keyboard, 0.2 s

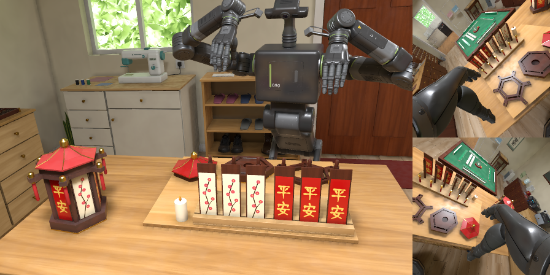R 72 202 1214, 0 100 0, -41 0 -91, 96, tips 15 -12 123, 21 106 124, 4 106 125, -13 107 122, -28 104 102. L 394 271 1091, 0 100 0, 41 0 91, 96, tips 15 12 123, 21 -106 124, 4 -106 125, -13 -107 122, -28 -104 102. Base. Camera 589, -2 37 93, 100 6 0

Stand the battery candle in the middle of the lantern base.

R> a1 s1 L> a1 s1 B 42 -38 4.3
